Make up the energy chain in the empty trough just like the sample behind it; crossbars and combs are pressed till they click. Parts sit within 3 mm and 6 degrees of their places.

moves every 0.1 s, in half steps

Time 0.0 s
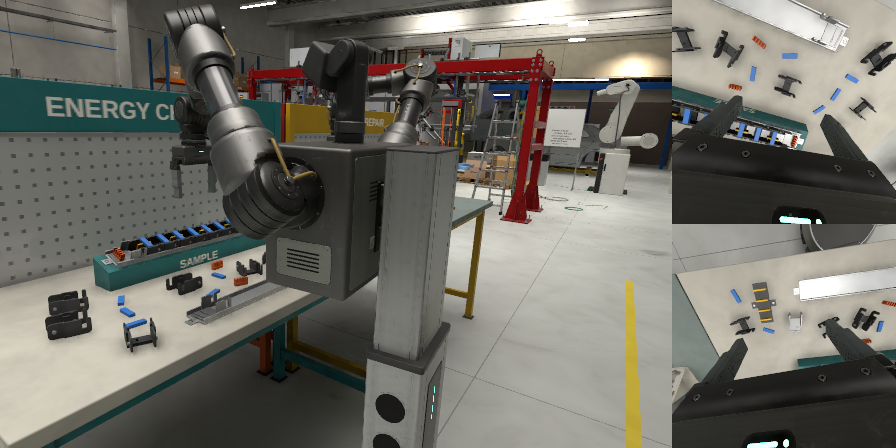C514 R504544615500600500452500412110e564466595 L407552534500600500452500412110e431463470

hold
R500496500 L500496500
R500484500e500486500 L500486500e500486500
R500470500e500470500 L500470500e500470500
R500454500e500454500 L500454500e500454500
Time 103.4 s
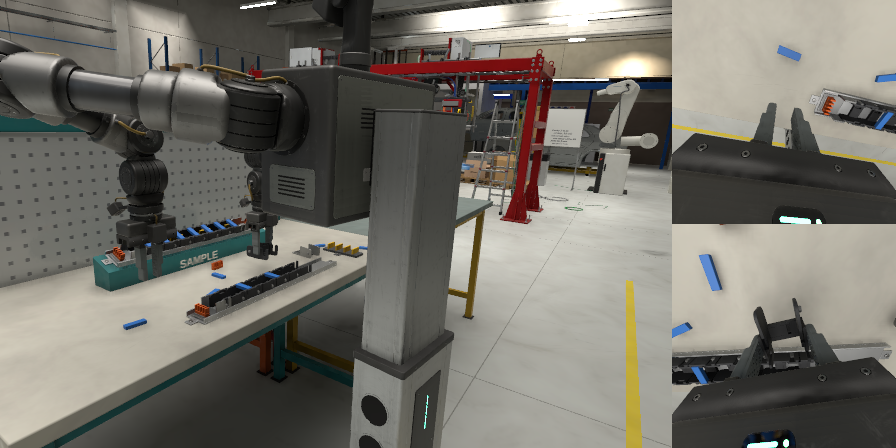C514 R448601571500600500536500593057e488505604 L402586469500600500556500583022e368489427

R560496510498428499500
R561500508500428500500
R560498510500428500500
R562498511500428500500
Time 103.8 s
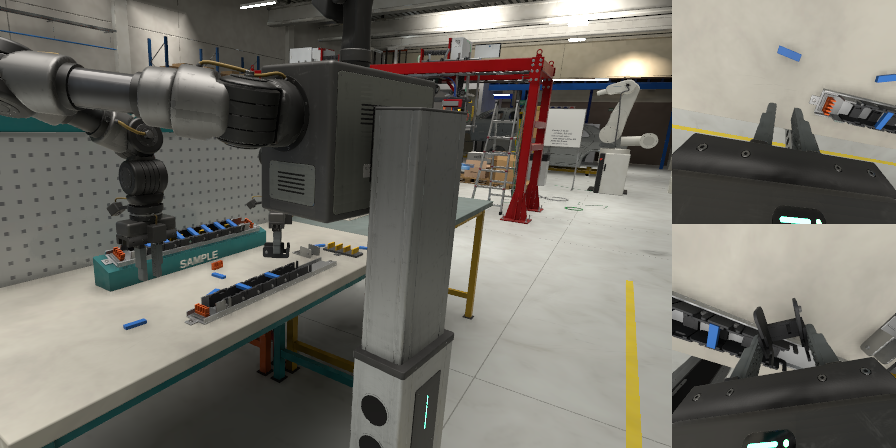C514 R459601573500600500488500599057e495501609 L402586469500600500556500583022e368488428

R563500509498428499500
R564500507498428499500
R565502510500428500500
R565502510500430500500
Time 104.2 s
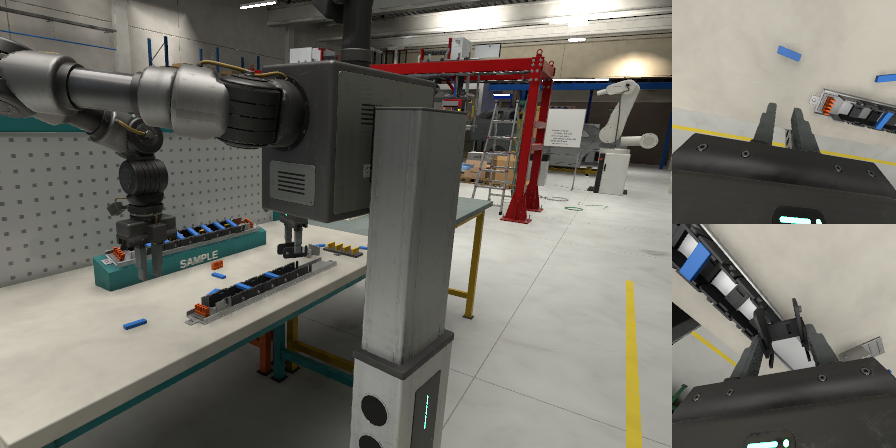C514 R469601575500600500449500586057e504500614 L402586469500600500556500583022e368488428

R560506510500438500500e539494520
R555508506499446497500
R542514505501460498500
R528514504500470500500
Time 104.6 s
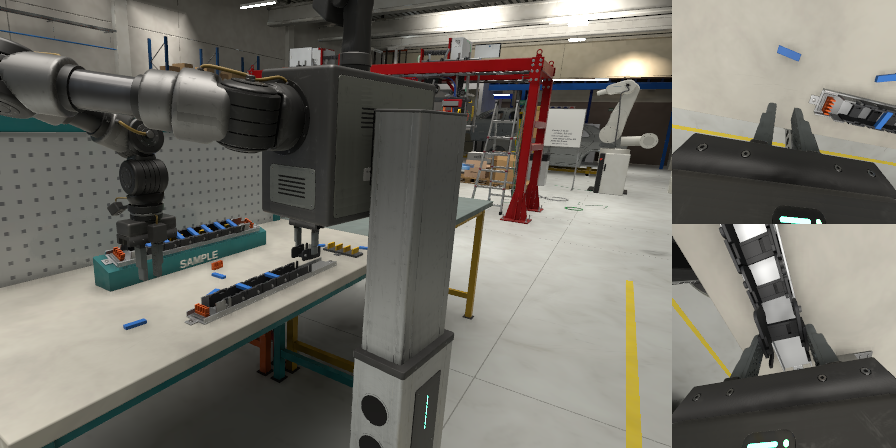C514 R481603577500600500420500560057e510500617 L402586469500600500556500583022e368489427

R513512501500484500500
hold
hold
hold
R500506500
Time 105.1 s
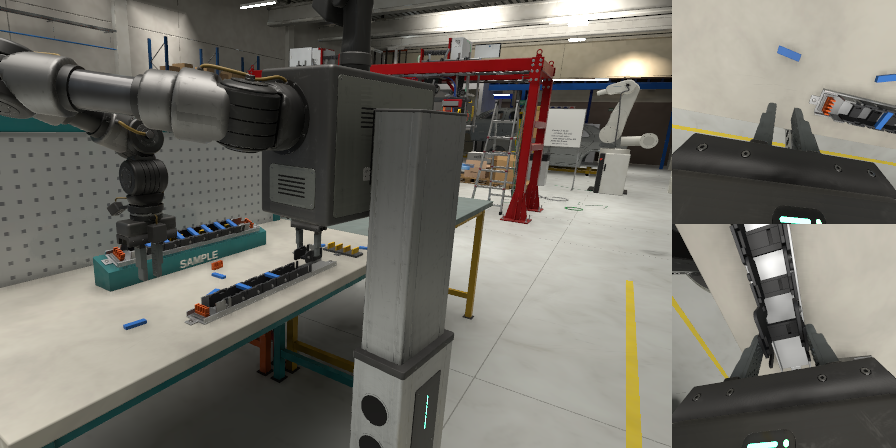C514 R482604577500600500417500556057e512501618 L402586469500600500556500583022e368489428

R502512501
R502520501
R501524503
R500528500
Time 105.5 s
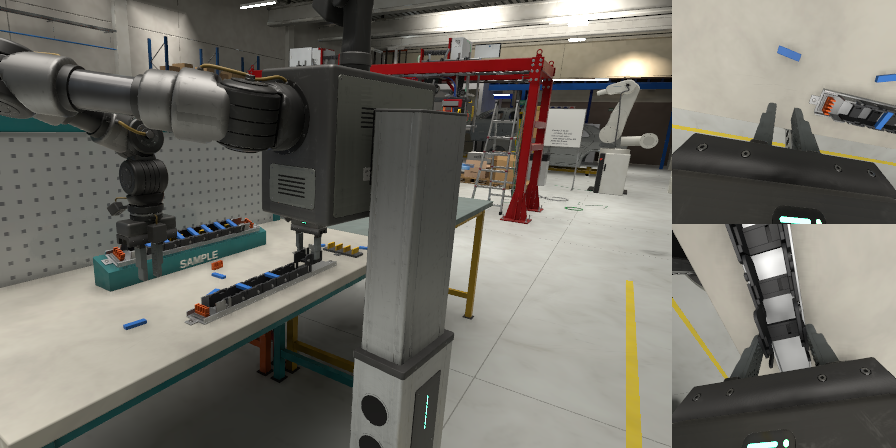C514 R482607577501600500417500556057e512504618 L402586469500600500556500583022e368489428

R500528500
R500526500
R500524500
R500520500
